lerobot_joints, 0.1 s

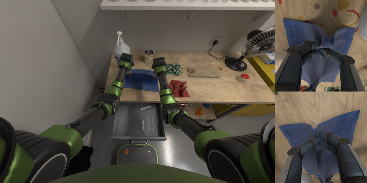R joints -8 30 75 -12 -67 -162, 710 -157 969, 0 0 -100, -99 17 0, 0, tips 0 -10 144, 12 4 146, -12 4 146. L joints -14 39 60 -8 -60 -168, 748 71 972, 0 0 -100, 100 -5 0, 0, tips 0 5 140, 12 -9 144, -12 -10 144. Torso joints 703. Base. Head 0 58. Camera 105 0 1694, 53 0 -85, 0 -100 0
{"right_j1.pos": -7.7, "right_j2.pos": 30.3, "right_j3.pos": 75.0, "right_j4.pos": -12.0, "right_j5.pos": -67.1, "right_j6.pos": -161.5, "right_grip.pos": 0, "right_thumb_x.pos": 0.0, "right_thumb_y.pos": -9.8, "right_thumb_z.pos": 144.1, "right_index_x.pos": 11.5, "right_index_y.pos": 3.6, "right_index_z.pos": 146.0, "right_middle_x.pos": -11.5, "right_middle_y.pos": 3.6, "right_middle_z.pos": 145.7, "left_j1.pos": -13.8, "left_j2.pos": 39.4, "left_j3.pos": 59.9, "left_j4.pos": -7.8, "left_j5.pos": -59.9, "left_j6.pos": -167.8, "left_grip.pos": 0, "left_thumb_x.pos": 0.0, "left_thumb_y.pos": 5.3, "left_thumb_z.pos": 140.3, "left_index_x.pos": 11.5, "left_index_y.pos": -9.4, "left_index_z.pos": 144.0, "left_middle_x.pos": -11.5, "left_middle_y.pos": -9.7, "left_middle_z.pos": 144.1, "t1.pos": 703.3, "forward.pos": 0.0, "left.pos": 0.0, "turn_left.pos": 0.0, "pan.pos": 0.0, "tilt.pos": 58.0}

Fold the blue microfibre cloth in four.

{"right_j1.pos": -8.1, "right_j2.pos": 31.0, "right_j3.pos": 78.1, "right_j4.pos": -13.9, "right_j5.pos": -71.5, "right_j6.pos": -159.1, "right_grip.pos": 0, "right_thumb_x.pos": 0.0, "right_thumb_y.pos": 20.0, "right_thumb_z.pos": 125.2, "right_index_x.pos": 11.5, "right_index_y.pos": -21.3, "right_index_z.pos": 131.4, "right_middle_x.pos": -11.5, "right_middle_y.pos": -20.3, "right_middle_z.pos": 131.7, "left_j1.pos": -13.9, "left_j2.pos": 39.3, "left_j3.pos": 64.6, "left_j4.pos": -7.5, "left_j5.pos": -64.4, "left_j6.pos": -168.4, "left_grip.pos": 0, "left_thumb_x.pos": 0.0, "left_thumb_y.pos": -14.6, "left_thumb_z.pos": 128.2, "left_index_x.pos": 11.5, "left_index_y.pos": 9.5, "left_index_z.pos": 134.8, "left_middle_x.pos": -11.5, "left_middle_y.pos": 9.3, "left_middle_z.pos": 134.9, "t1.pos": 703.3, "forward.pos": 0.0, "left.pos": 0.0, "turn_left.pos": 0.0, "pan.pos": 0.0, "tilt.pos": 58.0}
